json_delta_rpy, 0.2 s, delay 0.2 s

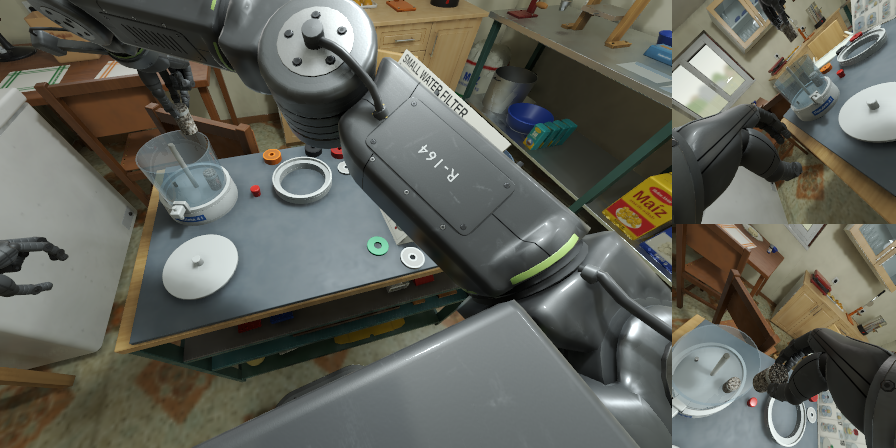R 652 83 287, 0 0 -100, 95 -30 0, 24, tips 13 20 104, 20 56 105, 5 56 105, -8 35 47, -18 35 43. L 461 345 158, 28 -13 -95, -87 39 -30, 35, tips 13 -16 105, 20 -63 105, 6 -63 106, -8 -34 55, -18 -33 50. Base. Head -22 54. Camera 122 -24 534, 55 -22 -81, -37 -93 0

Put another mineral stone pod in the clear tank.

{"right": {"grip": 0.11}, "base": {"forward": 11.6, "left": 44.3, "turn_left": -1.7}}
